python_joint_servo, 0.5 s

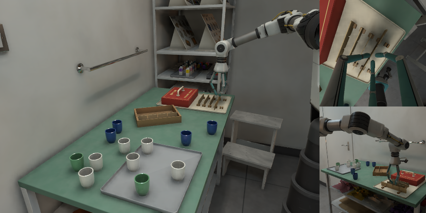R joints 51 96 -75 81 -82 66 -7, 348 -655 67, 0 0 -100, -99 16 0, 18, tips 0 -16 200, 13 8 200, -13 8 200. Torso joints 397. Base. Camera 377 787 548, 23 -90 -37, -97 -24 -3
arm.servo_j([0.889, 1.679, -1.302, 1.410, -1.429, 1.160, -0.130])
arm.gripper.move(0.018)
arm.move_thumb(0.000, -0.016, 0.200)
arm.move_index(0.013, 0.008, 0.200)
arm.move_middle(-0.013, 0.008, 0.200)
torso.move(0.397)
base.move(0.000, 0.000, 0.000)

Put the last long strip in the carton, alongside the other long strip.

arm.servo_j([0.856, 1.646, -1.334, 1.379, -1.419, 1.095, -0.137])
arm.gripper.move(0.009)
arm.move_thumb(0.000, -0.013, 0.200)
arm.move_index(0.011, 0.006, 0.200)
arm.move_middle(-0.011, 0.006, 0.200)
